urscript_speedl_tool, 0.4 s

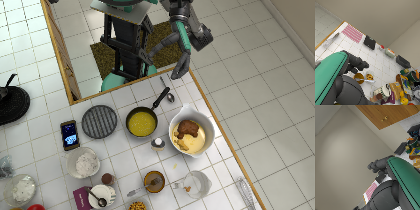R -230 394 515, 90 6 -42, -42 -3 -91, 96, tips 15 -12 123, 21 106 124, 4 106 125, -13 107 122, -28 104 102. L 30 567 361, -66 39 -64, -74 -19 65, 83, tips 15 3 125, 21 -94 127, 4 -96 125, -12 -97 122, -28 -100 104. Camera 1063, 2 93 37, 100 -2 0

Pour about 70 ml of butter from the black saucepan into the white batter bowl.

speedl(in_tool([0.000, 0.000, 0.000, 0.00, 0.00, 0.00]), a=5) # right
rq_move(0) # right
set_thumb([0.000, 0.000, 0.000]) # right
set_index([0.000, 0.000, 0.000]) # right
set_middle([0.000, 0.000, 0.000]) # right
set_ring([0.000, 0.000, 0.000]) # right
set_little([0.000, 0.000, 0.000]) # right
speedl(in_tool([-0.193, -0.075, 0.099, 0.04, -0.33, -0.02]), a=5) # left
rq_move(61) # left
set_thumb([0.001, -0.034, 0.004]) # left
set_index([-0.001, 0.006, 0.003]) # left
set_middle([0.000, 0.010, 0.000]) # left
set_ring([0.000, 0.006, 0.000]) # left
set_little([0.001, 0.012, 0.005]) # left
